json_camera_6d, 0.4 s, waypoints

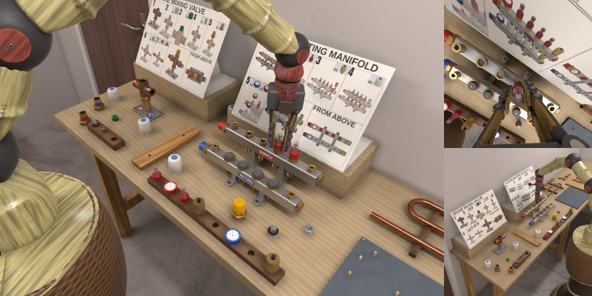R 165 -20 965, 0 76 65, 99 7 -8, 25. Base. Camera 760, 0 -76 -65
{"arm": {"position": [0.165, -0.020, 0.965], "rotation": [0.106, -0.646, 0.756, 0.994, 0.068, -0.081], "gripper": 0.025}, "base": [0.000, 0.000, 0.000]}

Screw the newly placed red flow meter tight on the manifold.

{"arm": {"position": [0.166, -0.020, 0.965], "rotation": [0.179, -0.638, 0.749, 0.984, 0.111, -0.141], "gripper": 0.035}, "base": [0.000, 0.000, 0.000]}
